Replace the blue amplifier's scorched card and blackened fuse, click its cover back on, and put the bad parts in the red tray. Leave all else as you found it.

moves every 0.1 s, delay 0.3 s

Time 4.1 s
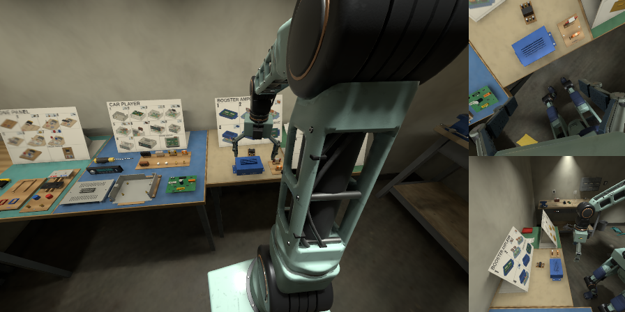C544 R523614367500600500599500485138e527504289 E486544

R500512515501519500500
R499512515500519500500
R499511515500518500500
R500511514501518500500
R500511514501518500500
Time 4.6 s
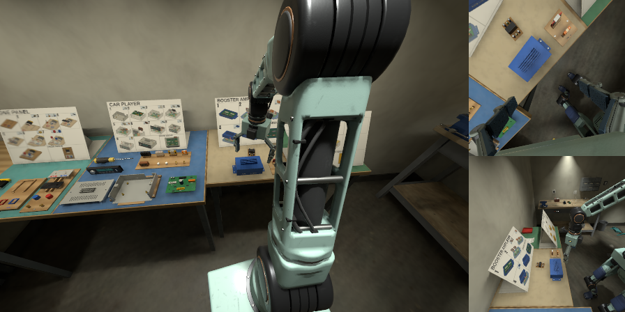C544 R522621375500600500587500451138e525508299 E486544

R499512514500518500500
R499512515500519500500
R500511515501519500500
R500511515501518500500
R499511515501518500500
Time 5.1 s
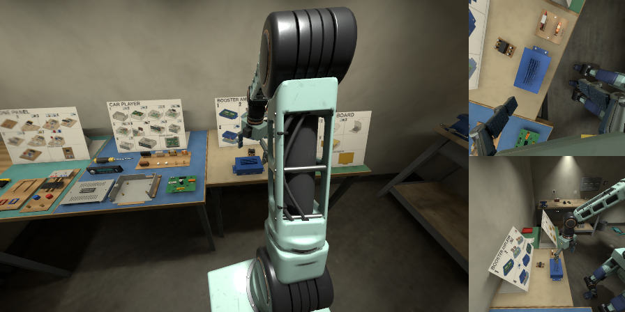C544 R522627383500600499565499424138e523512308 E486544

R499512514500518500500
R500511514500518500500
R500511514501518500500
R500509512501515500500
R499507508500510500500
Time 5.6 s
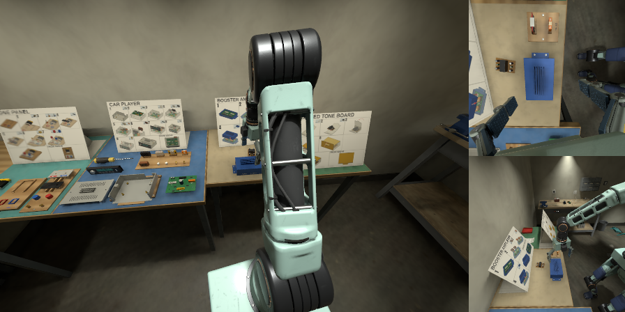C544 R522633391500600500534499406138e520518316 E486544

R500504504500505500500
hold
hold
hold
hold
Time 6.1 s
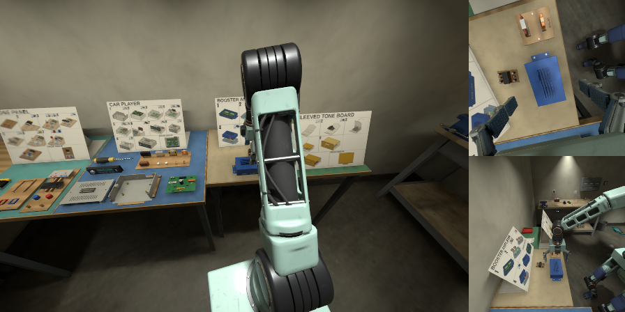C544 R521638396500600499511499401138e517522321 E486544

hold
R500506500500500500460
R500513501500501500460
R500518501500501500460
R500518501500500500460
R500517499500500500460
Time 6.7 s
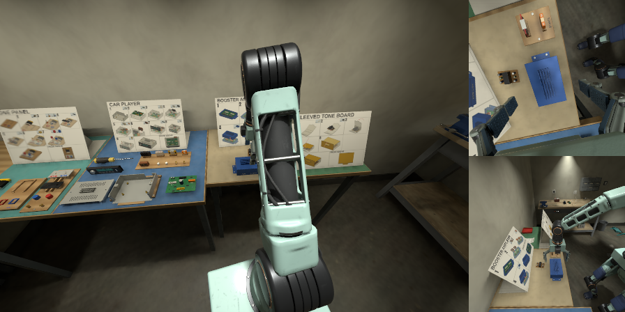C544 R522638396500600500511500401135e517523322 E486544

R500514500501500500460
R500508500501500500465
hold
hold
R500500500500500500460
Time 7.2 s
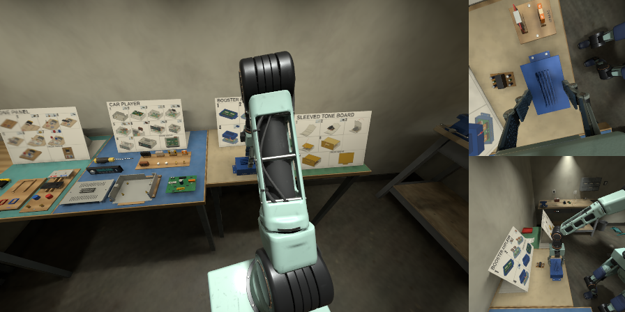C544 R522648396500600500510500401069e517526325 E486544

R500500500500500500460
R500500500500500500460
R500499500500500500469
hold
hold
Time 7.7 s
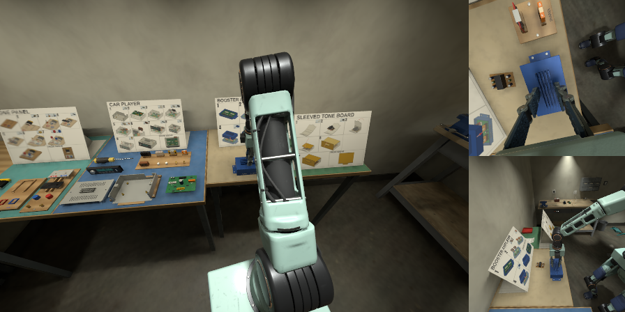C544 R522648396500600500510500401031e517526326 E486544

hold
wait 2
R500493501
R500486501
R500478501
R499476501
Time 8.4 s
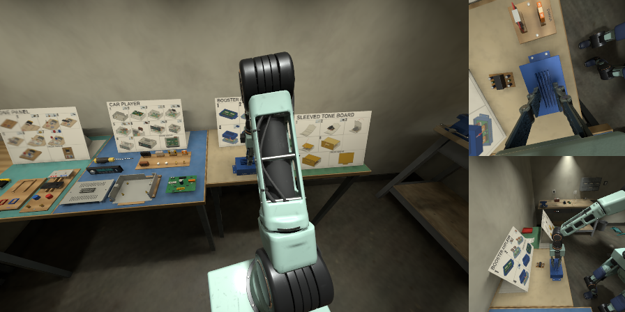C544 R522648396500600500510500401030e517526325 E486544

R495479506
R489486513
R481494524
R474498533
R470500538
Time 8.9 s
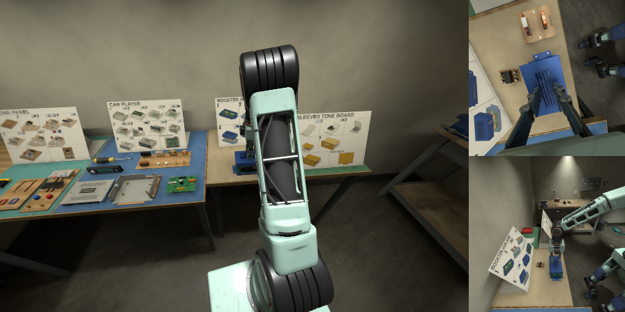C544 R520638398500600500510500401030e517523322 E486544

R469500539
R473502533
R480506526
R487514517501499501500
R493522510
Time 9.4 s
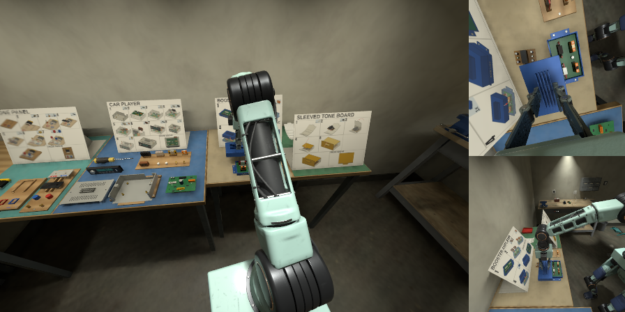C544 R505637416501600499510499401030e511536333 E486544

R497526505
R499526501
R500520500
R500513500500500500518
R500506500
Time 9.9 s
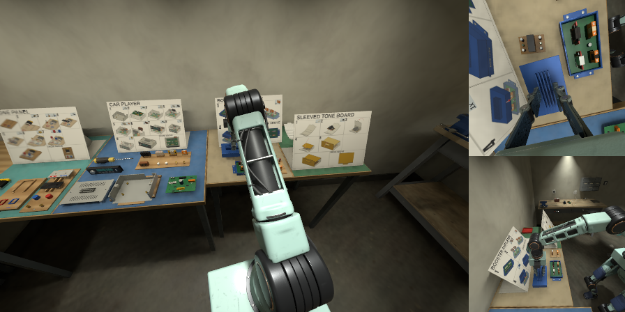C544 R500647423500600500511500401030e509548341 E486544

hold
hold
hold
hold
R501491499
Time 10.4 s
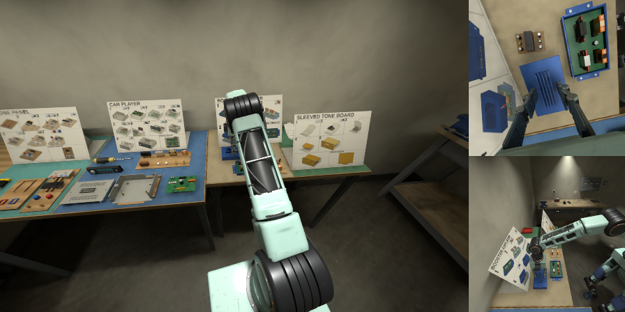C544 R500652423500600500511500401048e508551342 E486544

R502482498500500500497
R507479494
R514484489500500500495
R523491484
R529497477500500500494
R535500472
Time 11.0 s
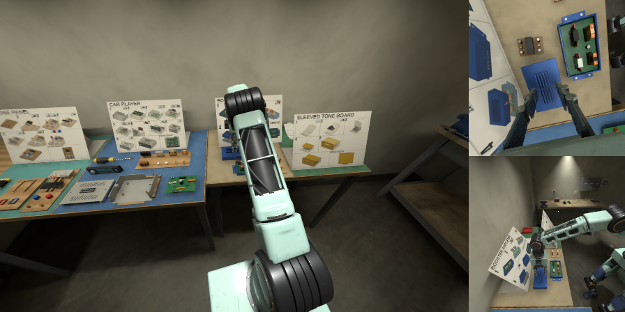C544 R502645421500600500511500401043e509546340 E486544

R540501469500500500493
R541501468
R539501470499500500496
R532501475
R524501482
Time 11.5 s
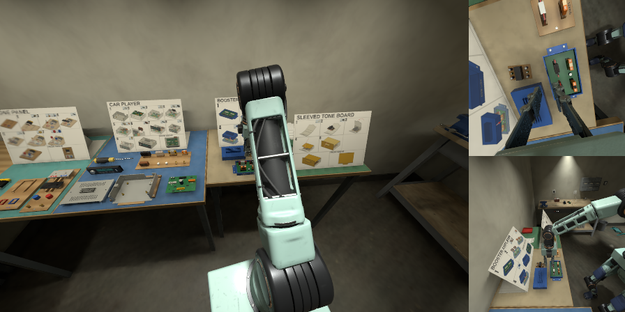C544 R521644407500600501511501401028e516532331 E486544

R512500491
R504500497
hold
hold
R494502505
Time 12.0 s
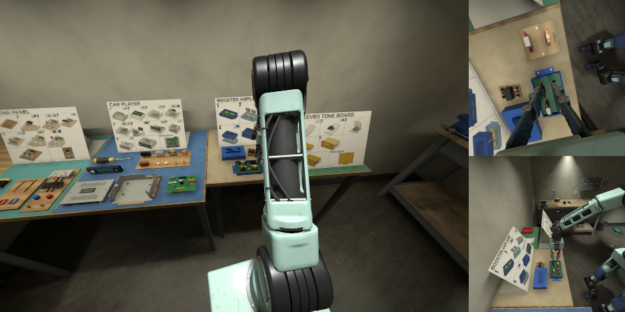C544 R533645398499600500511500401024e523525326 E486544

R488504510
R487511510
R491517506500501500500
R497520503
R499519502
R500512500
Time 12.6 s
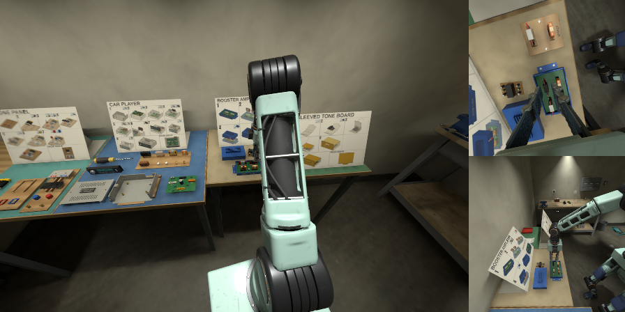C544 R530647401500600500511500401024e521528328 E486544

hold
hold
R500499500500500500475
R500500500
hold
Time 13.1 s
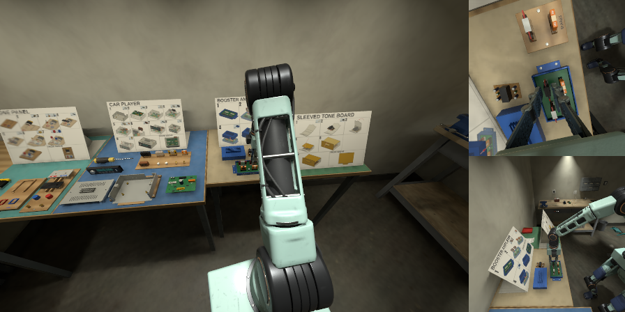C544 R529654401500600500510500401024e520532332 E486544

hold
hold
hold
hold
hold
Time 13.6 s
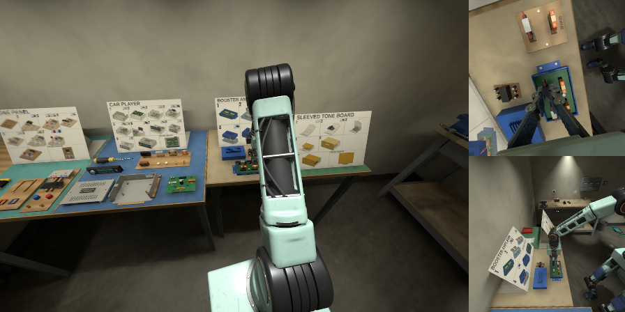C544 R529654401500600500510500401011e520532332 E486544

R500492500
R500484500
R501474501
R503474502
R509480508501500500500
R516488514503500500500
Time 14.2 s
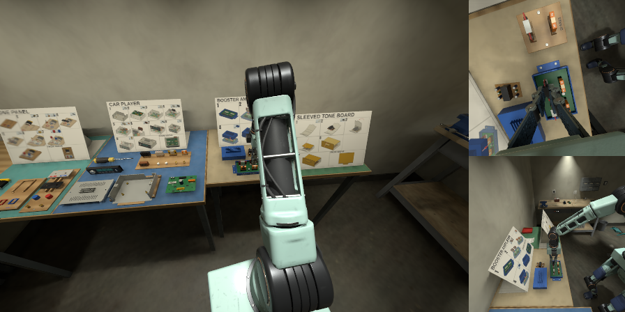C544 R529651401500600500510500401011e520530330 E486544

R525495523505500500500
R532499530506500501500
R537500535507500501500
R537500536507500501500
R532501531507500500500
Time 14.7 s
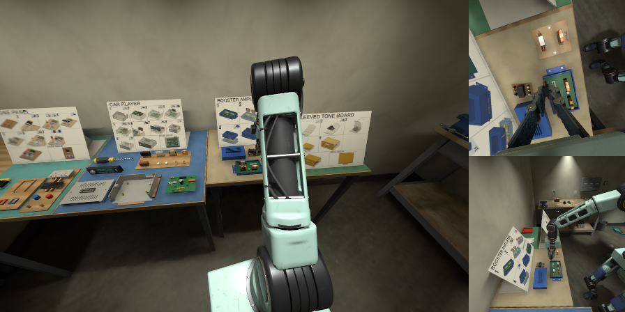C544 R535642408500600504510504401011e523529329 E486544

R525504524506500500500
R516512516505500500500
R511520510
R506527506
R502529502
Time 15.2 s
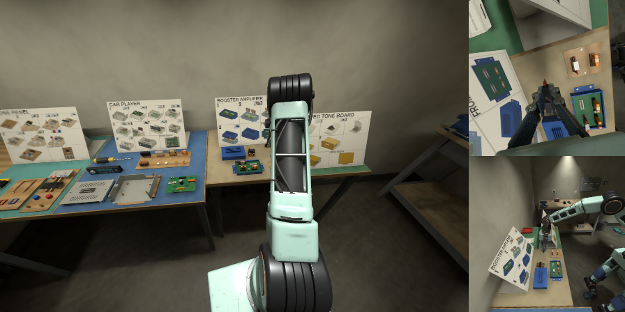C544 R553643425498599515510515402011e534538337 E486544

R500523500
R499515500501500500540
R499507500501500500540
R500502499500500500540
R500499499500500500536
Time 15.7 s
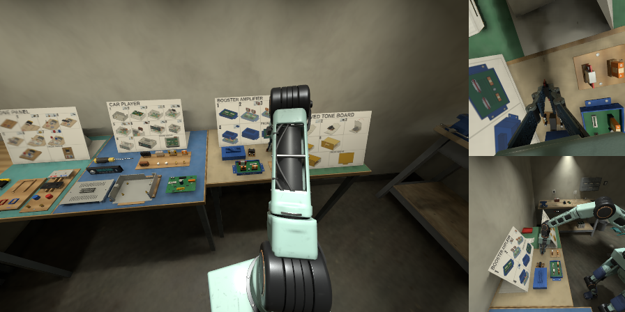C544 R556656428498599517510517402011e536545341 E486544

R500499500
hold
hold
hold
R500489500
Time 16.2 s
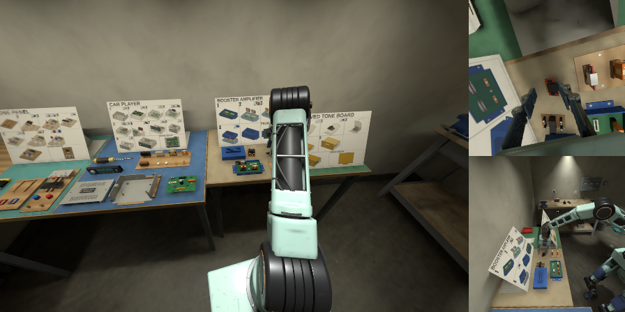C544 R556657427498598518510518402056e536545342 E486544

R500477500
R500472499
R501476495499499500492
R504484488497499500500
R507492478494500499478
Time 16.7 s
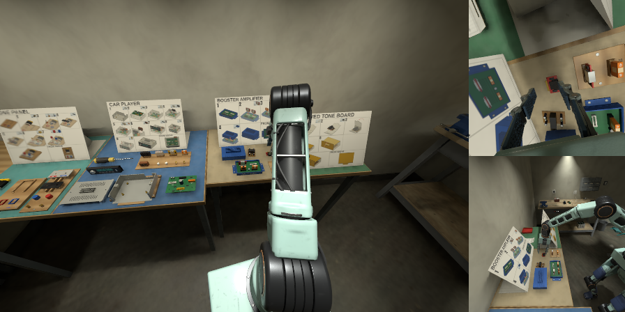C544 R556652428498598518510518402056e536543340 E486544

R510498466492500499500
R511501458490500499483e504487490
R511501461491500499500
R508501471493500500500
R504501484
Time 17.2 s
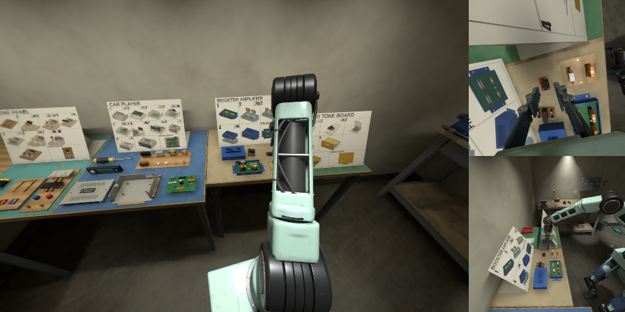C544 R559645418499599510511510401032e536536335 E486544

R502500495498501500500
hold
hold
R499509500
R498518500
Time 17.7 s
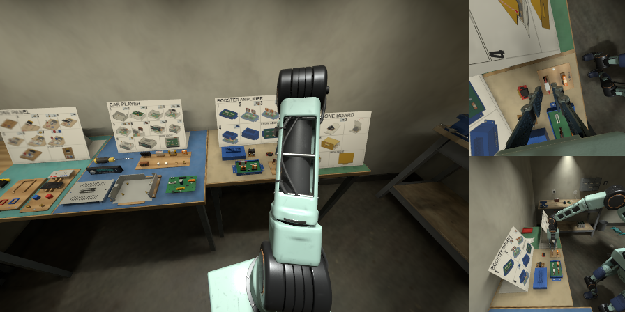C544 R562645405500600501511501401025e537533332 E486544

R498522500
R500519501
R500511500
hold
hold
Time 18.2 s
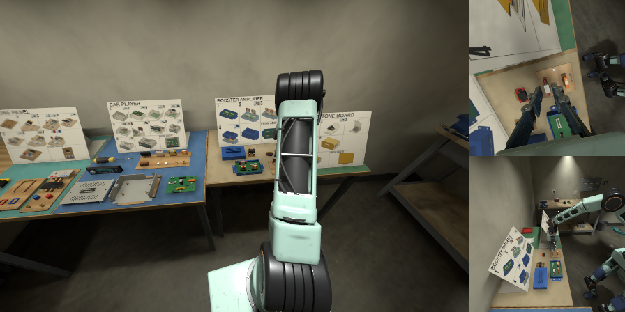C544 R562652405500600500510500401025e537536335 E486544

R500500500500500500475
hold
hold
hold
hold
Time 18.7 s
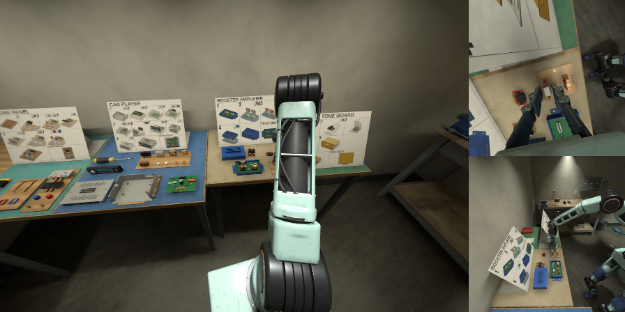C544 R562654405500600500510500401025e537537336 E486544

hold
hold
hold
R500491500
R500481500
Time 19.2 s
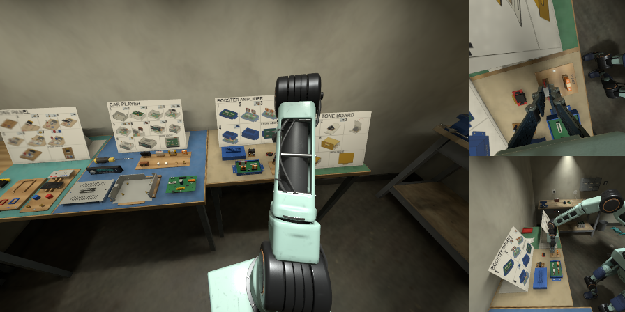C544 R562654405500600500510500401011e537537336 E486544

R498474500
R494474499
R486481498
R475490497
R462496497
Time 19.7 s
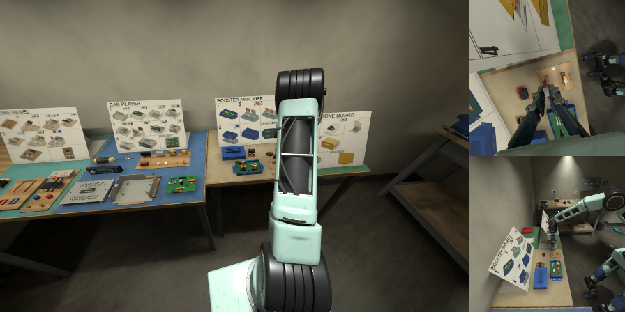C544 R561646405500600500510500401011e537534333 E486544

R453499496
R451500495
R455501495
R466505496
R476511497
